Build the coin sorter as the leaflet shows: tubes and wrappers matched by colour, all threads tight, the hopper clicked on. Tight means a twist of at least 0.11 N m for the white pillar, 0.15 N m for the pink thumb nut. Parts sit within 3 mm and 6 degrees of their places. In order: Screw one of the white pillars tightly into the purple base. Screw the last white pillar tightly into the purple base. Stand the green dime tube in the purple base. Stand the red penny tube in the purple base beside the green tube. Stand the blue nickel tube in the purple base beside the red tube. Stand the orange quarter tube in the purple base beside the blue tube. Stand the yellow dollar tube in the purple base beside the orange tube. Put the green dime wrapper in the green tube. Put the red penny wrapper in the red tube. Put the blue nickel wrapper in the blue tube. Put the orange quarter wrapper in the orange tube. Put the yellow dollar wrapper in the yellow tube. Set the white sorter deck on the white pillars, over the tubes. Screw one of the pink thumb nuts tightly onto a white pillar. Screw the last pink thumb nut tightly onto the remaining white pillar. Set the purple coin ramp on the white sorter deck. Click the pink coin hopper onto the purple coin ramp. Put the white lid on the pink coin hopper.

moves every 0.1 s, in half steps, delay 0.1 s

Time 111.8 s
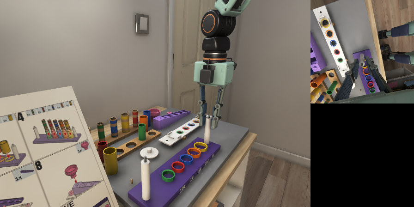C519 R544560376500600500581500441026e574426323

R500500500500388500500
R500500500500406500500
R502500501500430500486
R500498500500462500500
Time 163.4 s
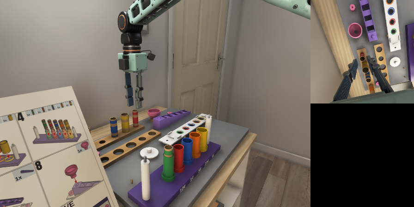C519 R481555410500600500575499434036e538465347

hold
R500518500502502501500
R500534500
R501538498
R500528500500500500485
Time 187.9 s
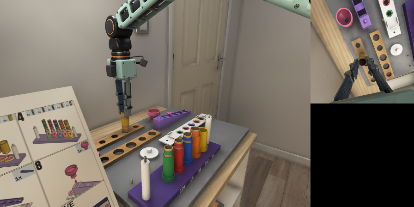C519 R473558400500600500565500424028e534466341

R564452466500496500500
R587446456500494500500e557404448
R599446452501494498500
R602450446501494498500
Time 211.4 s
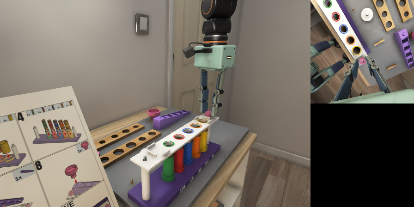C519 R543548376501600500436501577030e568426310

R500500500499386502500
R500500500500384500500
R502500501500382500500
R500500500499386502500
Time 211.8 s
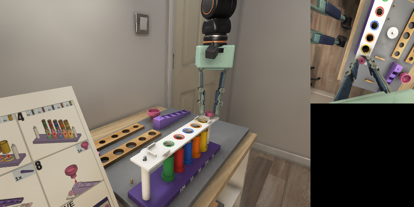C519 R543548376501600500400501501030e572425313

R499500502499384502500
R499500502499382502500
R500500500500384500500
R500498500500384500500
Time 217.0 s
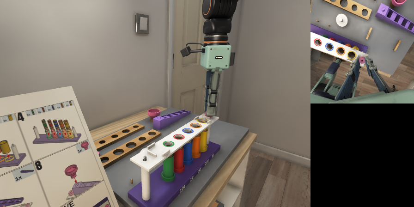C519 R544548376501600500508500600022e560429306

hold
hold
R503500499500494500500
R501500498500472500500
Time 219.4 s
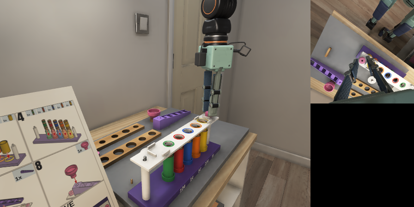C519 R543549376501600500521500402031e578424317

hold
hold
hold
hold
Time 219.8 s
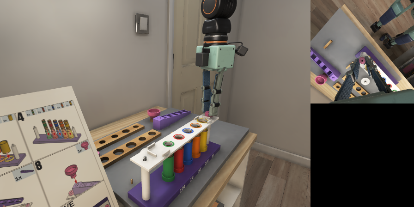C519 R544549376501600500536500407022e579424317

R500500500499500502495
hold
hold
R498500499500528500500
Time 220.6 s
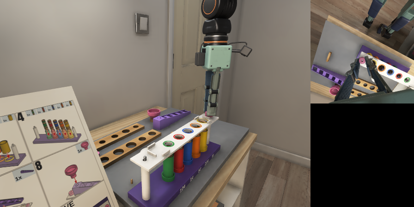C519 R544549376501600499490499401022e578424317

R501502498500610500500e486502489
R501502498500612500500
R501502498498610499500
R502502497497608501500
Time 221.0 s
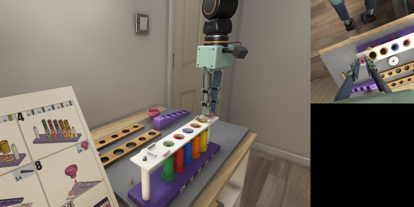C519 R544549376500600500420500440022e575424315

R500502496497612501500
R500502496498610499500
R500502496498610499500e480504486
R499502495498610499500
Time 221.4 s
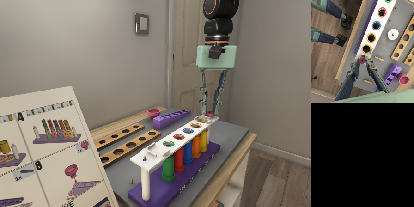C519 R544549376499600499401499517022e573425313

R499502495498610499500
R499502495498610499500
R499504495498612499500
R497504493498610499500e465512481
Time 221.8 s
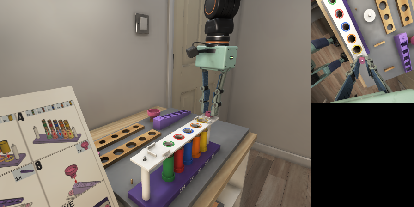C519 R544549376499600501446499584022e569425310

R496504495497610501500
R496504495497608501500
R496504495497610501500
R496504495497610498500e445528475
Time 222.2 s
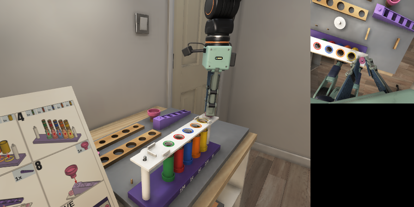C519 R544548376499600501525499597022e562428306

R495504497497610498500
R495504497498610499500
R495506497500606500500
R495506497498588499500e439544478
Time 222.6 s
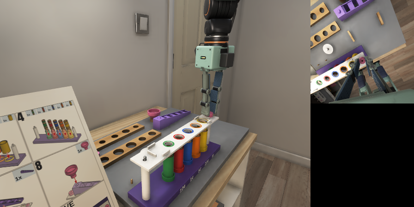C519 R544548377500600501588499548022e551434300

R495506497497566501510e428558476
R495506497497536501508
R495506497500512500500
hold
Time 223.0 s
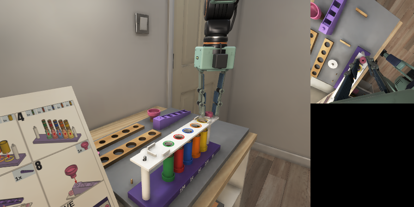C519 R543549376500600501600500508030e539443296

R500502500500494500500
R500502500500472500500
R500502500500444500500
R501502498500414500500
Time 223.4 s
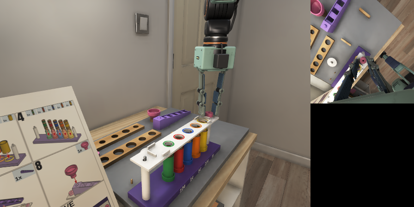C519 R543549376500600501598500522030e540442296

R504502498500394500500
R504500498500388500500
R503500499500388500500
R502500501501388503500
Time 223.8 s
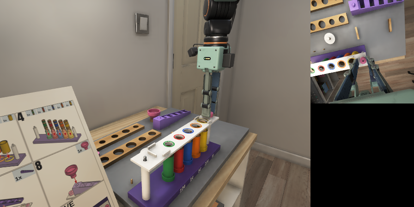C519 R543549376500600500563500578030e550434300

R502500501501386503500
R502500501502386501500
R499500502502390501500
R499498502500388500500
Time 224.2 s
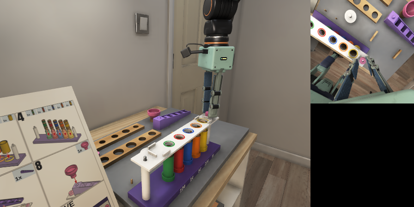C519 R544549376500600500484500599030e561429306

R500498500500386500500
R500500500502388501500
R500500500501388503500e522494513
R500500500499388502500
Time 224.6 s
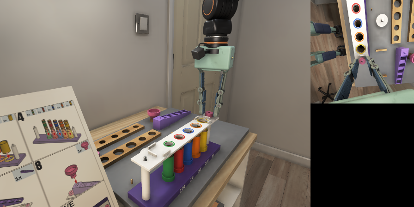C519 R543549376500600500411500545030e568426310

R500500500500386500500
R500498500502386501500
R500498500502388501500
R500500500500388500500
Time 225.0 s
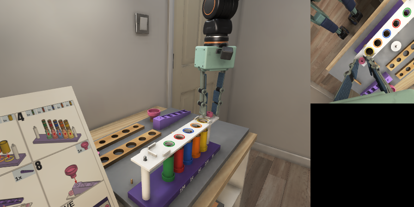C519 R543549376500600500407500462030e573425313

R501500498500388500500
R500500500500388500500
R502500501500388500500
R500500500500388500500
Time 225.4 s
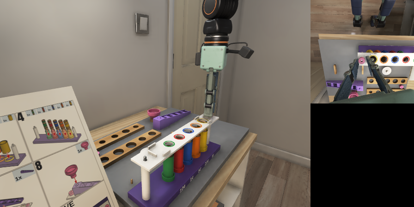C519 R544549376500600500457500410030e576424315

R500500500502390501500
R501500498502408501500
R502500501500432500489
R500500500500462500500
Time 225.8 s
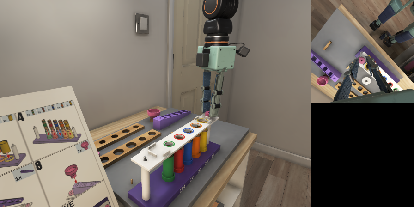C519 R544549376500600500538500407030e579424317

R500500500500488500500
hold
R501500498500500500495
hold
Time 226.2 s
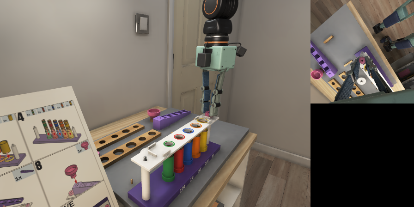C519 R544549376500600500548500412022e579424317

hold
hold
R501500498498528499500
R501500498498558499500
R501500498500584500500e486502492
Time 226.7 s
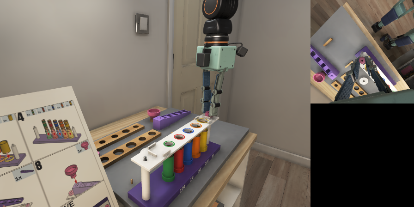C519 R544549376500600500536500407022e579424317

R501500498500602500500
R501502498498610499500
R501502498498612499500
R502502497498610499500
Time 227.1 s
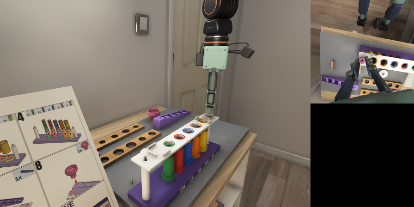C519 R544549376500600500462500407022e577424315

R502502497498610499500
R500502496498612499500
R500502496498612499500e478506487
R500502496498612499500
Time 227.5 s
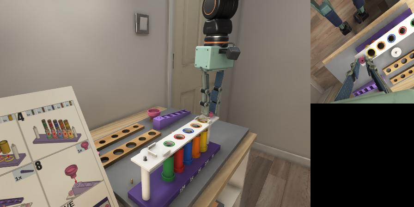C519 R544549376500600501407500464022e574424314

R499502495498612499500
R499502495498610499500
R499504495498610499500e470508484
R499504495497610501500
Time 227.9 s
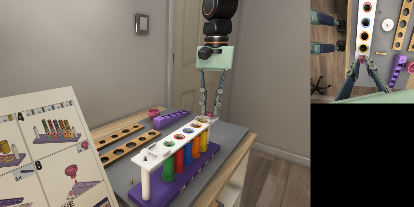C519 R544549376500600501406500535022e570425311

R497504493497612501500
R497504493498610499500
R496504495498612499500e455520478
R496504495498610499500
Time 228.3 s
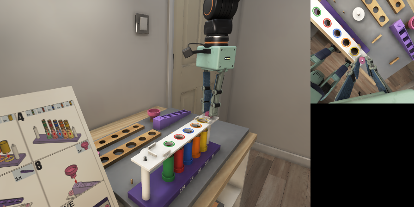C519 R544549376500600501472500596022e564427307

R496504495498610499500
R496504495497610501500
R496506495497612501500
R495506497498610499500
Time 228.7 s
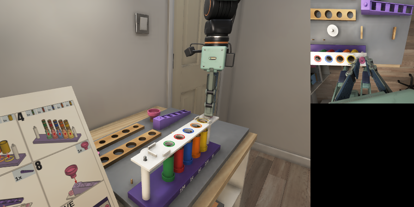C519 R544549376500600500551500586022e554432302

R495506497497608498500e439544478
R495506497498590499500
R495506497498566499510
R497506498500538500509
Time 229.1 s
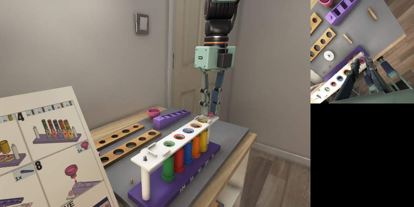C519 R544549376500600500595500532022e543440298

hold
R498504499500502500500
R500504500498494499500
R500504500500470500500
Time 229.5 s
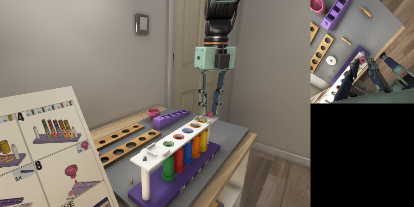C519 R543549376500600500598500521030e541442297

R500502500500440500500
R501502498500410500500
R501502498500388500500
R502502497500382500500
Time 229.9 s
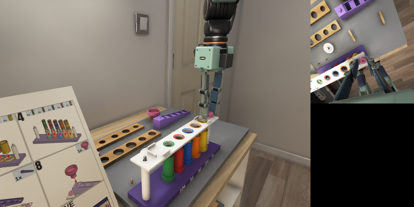C519 R543549376500600499576500565031e546437299

R501502498502380501500
R503500499501378503500
R503500499501378503500
R502500501502380501500
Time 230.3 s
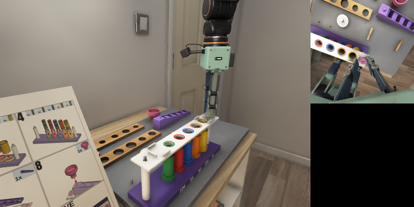C519 R543549376500600499496501600031e558430305

R500498500502382501500
R502498501500382500500
R501498503499382502500
R499500502501380503500
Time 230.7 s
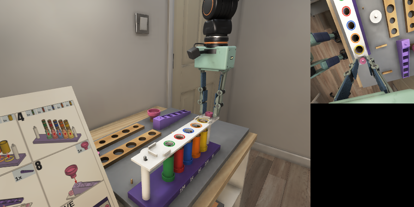C519 R544549376501600500420501561031e567426309

R500500500501382503500
R501500498500380500500
R500500500500382500500e511496509
R499500502502382501500
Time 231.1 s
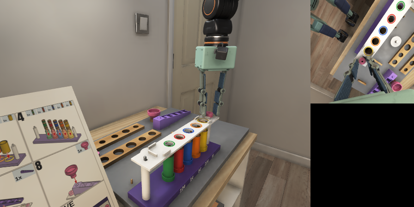C519 R544549376500600500403500476031e573425313

R502500501502382501500
R502500501500382500500
R500500500500382500500
R499498502500380500500
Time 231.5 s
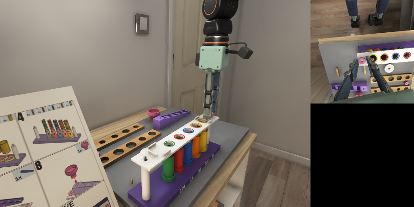C519 R544549376500600500457500410031e576424315

R502498501500382500500
R500500500500382500500
R500502500500380500500
R500500500500380500500
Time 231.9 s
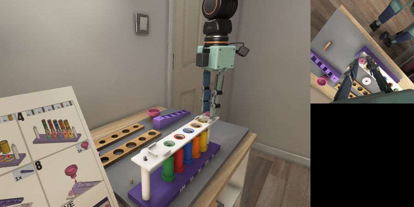C519 R544549376500600500532500405031e579424317

R499500502500384500500
R499500502499382502500
R500500500499386502500
R500500500500404500500
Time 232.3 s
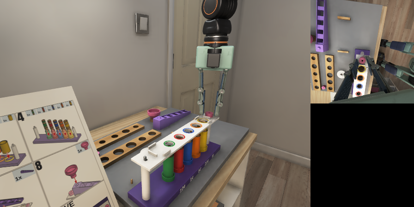C519 R543549376500600499597500476031e581423319

R500500500500428500487
R500500500500462500500
R500500500500488500500
hold
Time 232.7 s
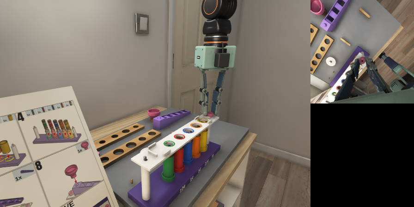C519 R544549376500600499598500519023e582423320

hold
R500500500500500500494
hold
hold
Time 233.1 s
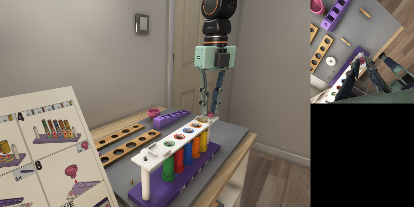C519 R544549376500600499598500520022e582423320

R500500500500528500500e493500491
R500500500500558500500
R501500498500582500500
R501500498500600500500
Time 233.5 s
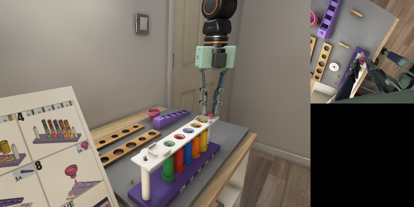C519 R544549376500600499600500491022e581424319

R501500498500608500500
R501500498500610500500
R501502498500610500500
R501502498500610500500
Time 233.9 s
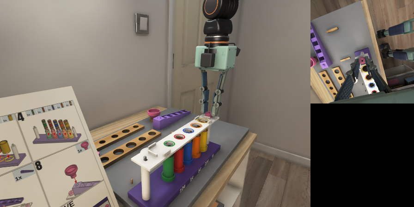C519 R544549376500600500563500422022e580423318

R501502498500610500500
R500502496497610501500e486502489
R500502496497612501500
R499502495498612499500
